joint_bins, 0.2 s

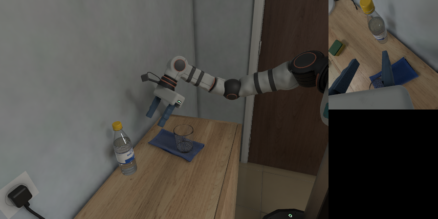R joints 50 45 69 -128 85 -26, 592 -356 190, 66 14 -73, 23 -97 2, 71. Torso joints 732. Camera 720 280 556, -24 -84 -48, -93 34 -12

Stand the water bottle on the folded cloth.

146 110 111 105 104 135 180 128
